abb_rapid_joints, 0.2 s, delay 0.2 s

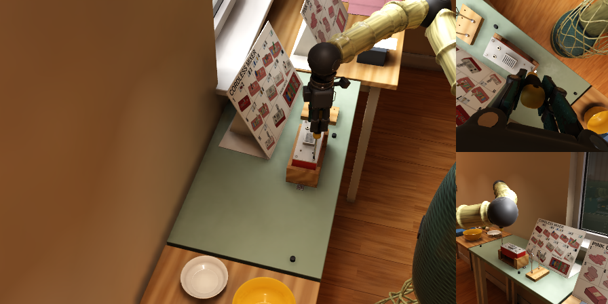R joints 110 60 87 127 -72 -96 -138, 552 -224 280, -2 -1 -100, -45 89 0, 31. Torso joints 626. Base. Camera 286 888 1393, 31 -60 -74, -91 -42 -4
MoveAbsJ [110.1,59.6,87.5,127.4,-72.2,-96.4,-138.3], vmax, fine, tool0;
g_MoveTo 30.9;
Set_torso [626.3];
Set_base [0.0,0.0,0.0];

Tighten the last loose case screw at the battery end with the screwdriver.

MoveAbsJ [110.3,59.7,87.6,127.4,-72.1,-96.3,-138.3], vmax, fine, tool0;
g_MoveTo 21.5;
Set_base [0.1,0.0,0.0];
